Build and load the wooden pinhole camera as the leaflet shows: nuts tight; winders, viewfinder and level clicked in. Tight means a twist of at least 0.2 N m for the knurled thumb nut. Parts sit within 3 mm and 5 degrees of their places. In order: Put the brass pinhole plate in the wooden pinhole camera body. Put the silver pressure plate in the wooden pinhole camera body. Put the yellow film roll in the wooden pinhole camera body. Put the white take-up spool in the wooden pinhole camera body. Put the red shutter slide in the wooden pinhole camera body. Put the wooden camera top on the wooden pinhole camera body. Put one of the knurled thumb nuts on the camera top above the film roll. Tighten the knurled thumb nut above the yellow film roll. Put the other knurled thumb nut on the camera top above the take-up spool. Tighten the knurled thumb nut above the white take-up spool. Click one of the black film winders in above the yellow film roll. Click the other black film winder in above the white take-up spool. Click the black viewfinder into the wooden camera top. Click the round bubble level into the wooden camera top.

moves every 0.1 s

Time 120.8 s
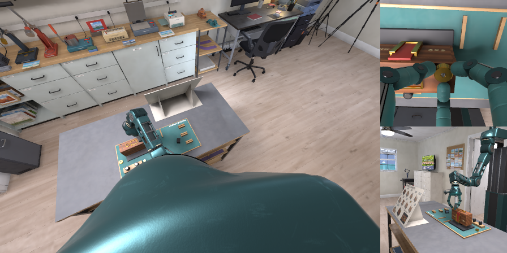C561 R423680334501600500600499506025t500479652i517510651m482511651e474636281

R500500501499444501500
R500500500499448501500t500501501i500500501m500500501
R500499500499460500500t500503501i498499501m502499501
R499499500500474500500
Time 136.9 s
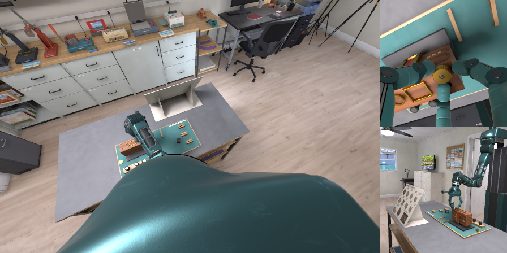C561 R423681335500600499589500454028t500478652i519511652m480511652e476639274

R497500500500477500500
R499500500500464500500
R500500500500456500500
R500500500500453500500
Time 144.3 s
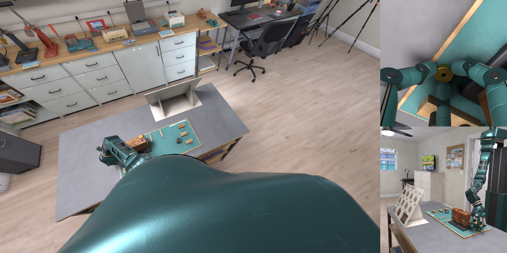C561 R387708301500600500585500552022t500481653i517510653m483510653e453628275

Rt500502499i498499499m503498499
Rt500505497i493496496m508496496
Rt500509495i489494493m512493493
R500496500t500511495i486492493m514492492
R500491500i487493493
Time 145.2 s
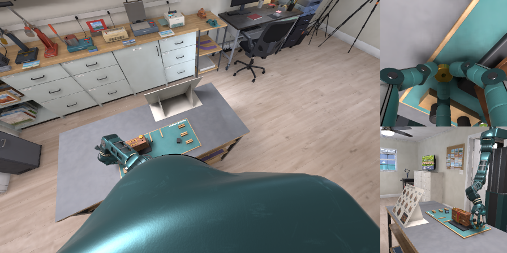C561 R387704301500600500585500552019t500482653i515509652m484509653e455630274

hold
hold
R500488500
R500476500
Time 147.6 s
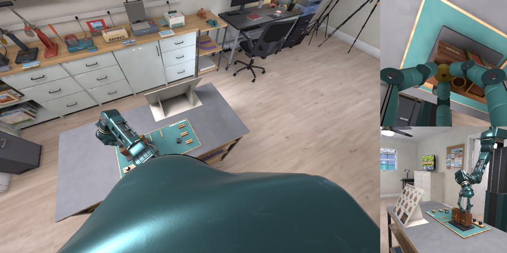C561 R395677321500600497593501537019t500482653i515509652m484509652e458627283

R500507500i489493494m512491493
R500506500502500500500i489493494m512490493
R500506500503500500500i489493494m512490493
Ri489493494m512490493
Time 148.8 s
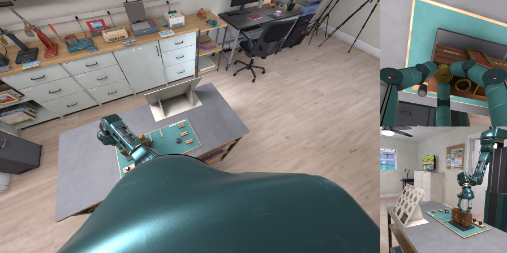C561 R395680321500600500599500512022t500481653i516509652m483510653e460630279

R500501500500539500500i499499500
R500500500500539500500t500498499i501501500m499501499
R500500500500531500500t500495499i504502500m497502499
R500500500501519500500t500495499m496502499
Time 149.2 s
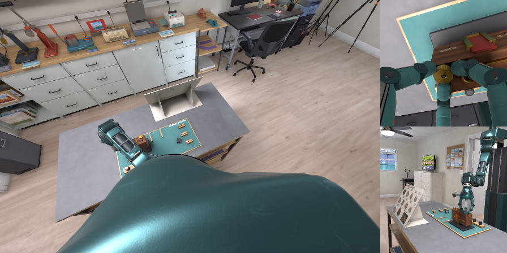C561 R395680321500600499594500465027t500478652i518511652m481511652e462634274

R500498500501502500500t500497500m498501500
R500497500500486500500
R500498500500468500500t500501500
R500499500500454500500
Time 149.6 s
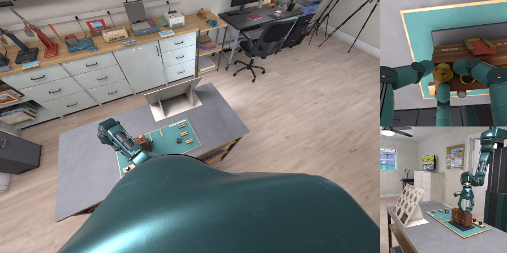C561 R395680320500600500600500491030t500477652i520512652m480512653e462633275

R500500500500446500500
R500499501499443500500
R500500501499442500500
R499499501499442500500
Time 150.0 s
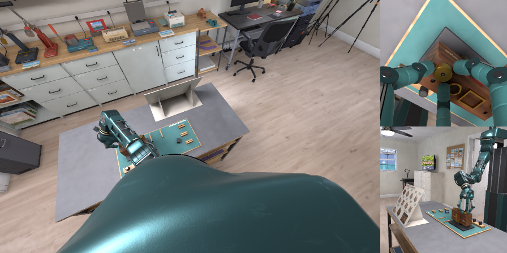C561 R395680320500600500575499566030t500477652i520512652m480512653e456625284

R499500500500443500500
R499499500500448500500t500502500i498499500m503499500
R500501499499460500500t500504500i496498500m504497500
R500501500499474500500t500504500
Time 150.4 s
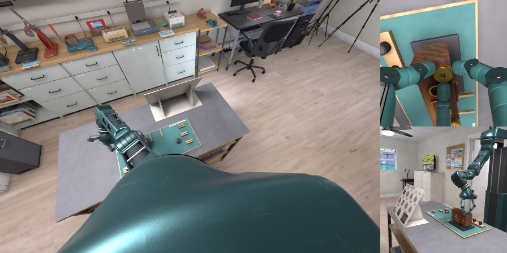C561 R395680320500600500519500598025t500480652i518510652m482510653e446611293

R500502500500494500500t500501500i498499499m502499499
R500501500500513500500t500504498i494497497m506496497
R501501501500532500500t500506498i493496497m508495496
R501500501500546500500t500503499i497498499m505497498
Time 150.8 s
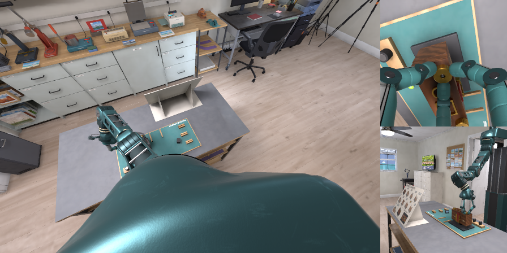C561 R395680321500600500543500590020t500481652i515509651m484509652e448613292

R500500500500554500500t500504499i497498499m505497498
R500500499500557500500t500505498i496498498m506496497
R500500499500559500500t500506497i495497497m507496496
R500500499501558500500t500506497i494496497m508495496
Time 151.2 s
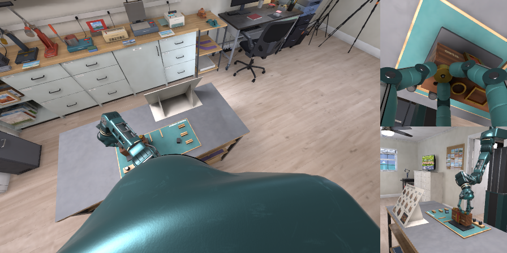C561 R395680321501600500595499531020t500481652i515509651m484509652e458628282

R500500499501556501500t500507496i493496496m509494495
R500500499501552501500t500506498i494496498m507495497
R499500500500540501500t500502499i498499499m503498499
R499499500500526500500t500499500i501500500m499500500
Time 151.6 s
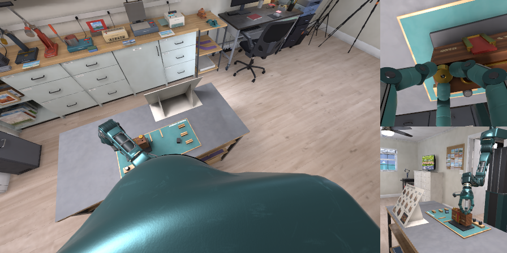C561 R395680321500600500594500467021t500481652i515509651m483510652e462634274

R499498500500506500500t500498500i501501500m499501500
R499497500500487500500t500498500i501501500m499501500
R500498500500468499500
R501500500500454499500
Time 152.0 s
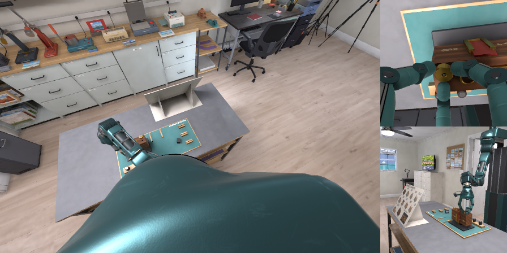C561 R395680321500600500600500491025t500479652i517510652m482510652e462633275

R501500500500446500500
R500500501499443500500
R499500501499442500500i501501500m499501500
R499500500499442500500t500499500
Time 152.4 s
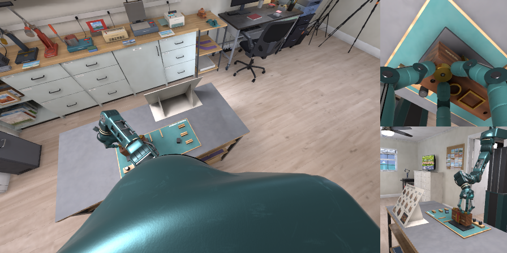C561 R395680321501600500575499566025t500479652i517510652m481511652e456625285

R499499500499443501500i502501501
R500499500499448500500t500502501i499499501m502499500
R500500500500460500500t500504501i497499501m504498500
R500502499500474500500t500502500i499500500m501499500
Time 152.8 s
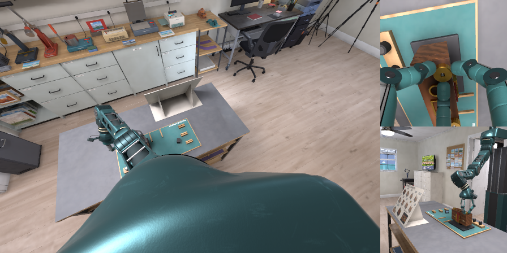C561 R395680321500600500519500598023t500480653i517510653m483510653e446610293

R500503499500494500500t500503498i495497498m505497498
R500501500500513500500t500505497i493496496m508495496
R500501501500532500500t500503498i494497497m506496497
R500500501500546500500t500504498i494497497m507496497
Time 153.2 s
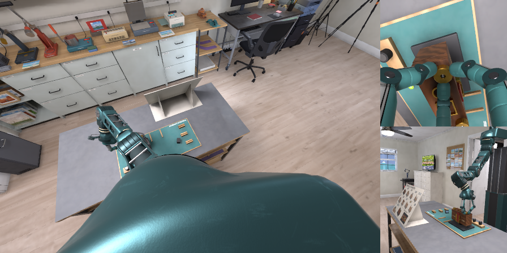C561 R395680321500600500543500590021t500481652i515509652m483510652e448613292

R501500500500554500500t500505498i494496497m508495496
R501500500500558500500t500506498i493496497m509495496
R500500500500558500500t500507497i492495496m510494495
R500500500501558501500i491495496
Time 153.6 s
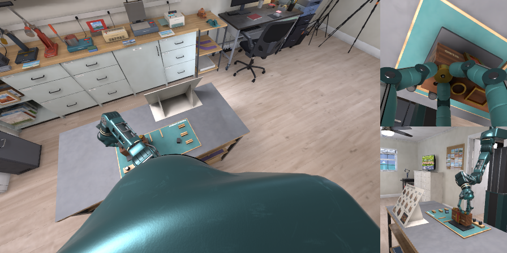C561 R395680321501600499595499531020t500482651i515509652m484510652e458627283

R500500499501557501500m510494495
R500500499501552500500t500505498i493496497m508495496
R499500500500540500500t500502499i498499499m503498499
R499500500500527500500t500499500i501500500m499500500
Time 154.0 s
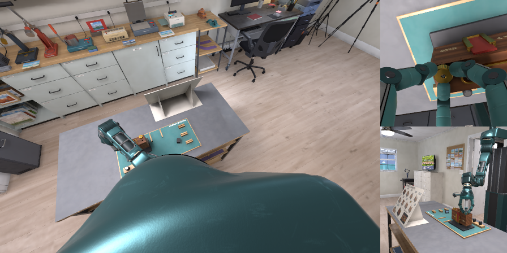C561 R395680321500600500594500467021t500482651i516509652m483510652e462634274

R499500500500514500500t500498500m499501500
Rt500498500i501501500m499501500
hold
Ri500500499
R501500499500499500500
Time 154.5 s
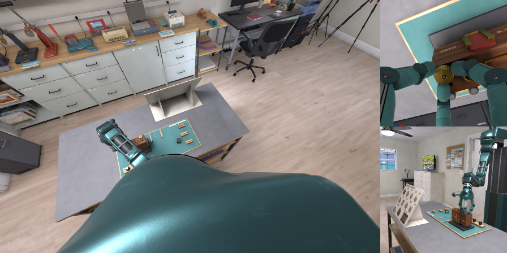C561 R395680321500600500591500460025t500480651i517510652m481511652e462634273

R501498499500492500500
R501497500500482500500
R500497500500468500500
R500499501500455500500i501500500
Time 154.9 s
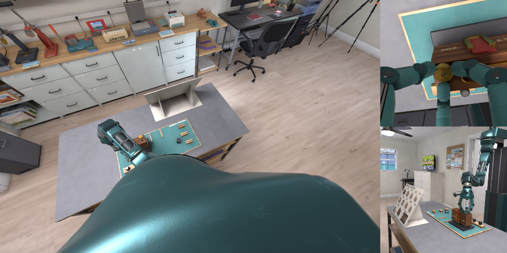C561 R395680321500600500599500483025t500480651i517510651m481511652e461633275

R500500501500446500500t500499501i502501501m499500500
R500500501499443500500
R499500501499442500500t500498501i502501501
R499500501499442500500
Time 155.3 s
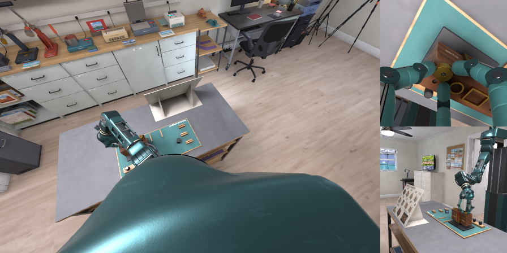C561 R395680321501600500582499558027t500478652i519511652m481511652e456625284

R500499500499443501500
R500499500499448501500t500503500i498499500m502499500
R500501499500460500500t500502499i498499499m502499499
R500502499500475500500t500505498i493496497m507496497
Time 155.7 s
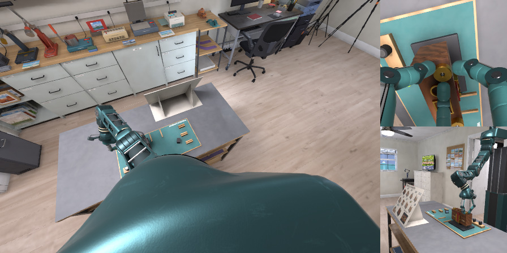C561 R395680321500600500523500597025t500479652i518510652m482510652e446611293

R500502499500494500500t500508496i490494495m510494495
R500500501500513500500t500508497i490494495m510494495
R500500501500532500500i491495496
R500500501500546500500t500506498m509495496
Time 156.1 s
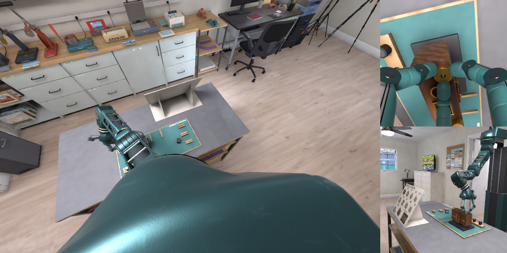C561 R395680321500600500535500594020t500481651i515509651m484509651e448614292

R500500500500554500500
R500500500500557500500
R500500500500558500500
R500501500500558500500
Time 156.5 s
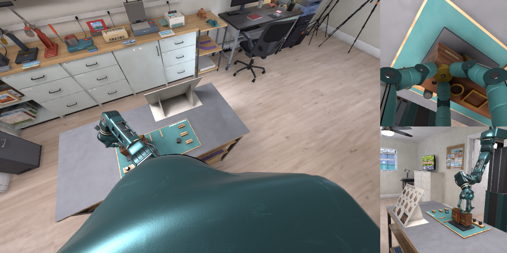C561 R395680321501600500591500541020t500481651i515509651m484509651e458628282

R500501500501557500500
R500500500501552500500t500505498i494497497m507496497
R500500500501540501500t500502499i498499499m502499499
R499500500500526501500t500499500i501500500m499500500
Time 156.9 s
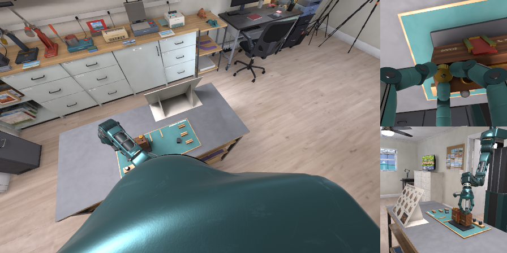C561 R395680321500600500596500471021t500482651i516509651m484509651e462634274

R499499500500506500500t500498500m499501500
R500497500500487499500i501500500
R500498500500468499500
R500499500500454500500
